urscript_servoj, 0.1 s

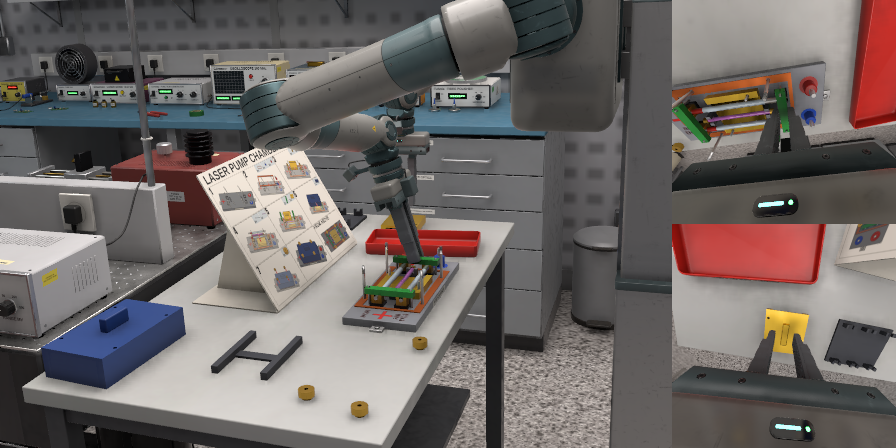R joints 79 62 -111 118 -111 65 -31, 466 -354 72, 0 0 -100, 100 5 0, 32. L joints 72 12 -110 112 -99 72 102, 339 -19 55, -29 0 -96, 0 -100 0, 15. Torso joints 875. Base. Camera -133 1546 633, 36 -88 -29, -93 -36 -5
servoj([1.3721, 1.0808, -1.9450, 2.0536, -1.9356, 1.1369, -0.5483]) # right
rq_move(190) # right
servoj([1.2628, 0.2148, -1.9195, 1.9592, -1.7264, 1.2510, 1.7739]) # left
rq_move(225) # left
set_torso([0.875])
set_base([0.000, 0.000, 0.0000])

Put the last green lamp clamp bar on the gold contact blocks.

servoj([1.3614, 1.0804, -1.9480, 2.0362, -1.9402, 1.1230, -0.5602]) # right
servoj([1.2636, 0.2154, -1.9191, 1.9576, -1.7236, 1.2515, 1.7712]) # left
rq_move(195) # left
set_base([0.000, 0.000, -0.0003])
